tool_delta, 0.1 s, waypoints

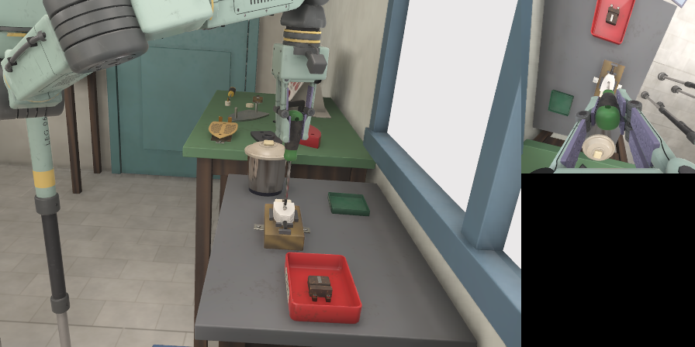R 73 202 790, 0 100 0, -96 0 -29, 28. Base. Camera 1123, 2 35 94, 100 -6 0

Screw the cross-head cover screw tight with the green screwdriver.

R499500500500501417491 B500500500
